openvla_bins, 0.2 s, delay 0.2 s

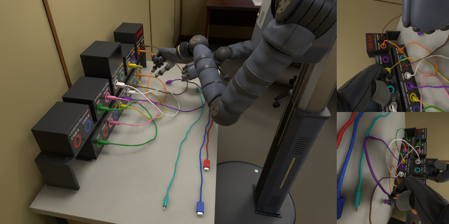R 79 -163 1200, -53 19 83, -71 44 -55, 0, tips 15 38 126, 17 53 126, 6 45 63, -10 43 56, -22 42 51. L -53 -170 1035, -69 70 17, 40 57 -72, 15, tips 15 -26 124, 15 -68 125, 6 -43 74, -10 -41 66, -22 -39 60. Base. Camera 673, 0 -79 -61

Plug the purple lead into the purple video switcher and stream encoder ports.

131 136 132 128 128 128 0 128 128 128 128 128 128 128 128 128 128 128 128 128 128 128 128 128 128 128 128 128 39 128 128 128 128 128 128 128 128 128 128 128 128 128 128 128 128 128 128
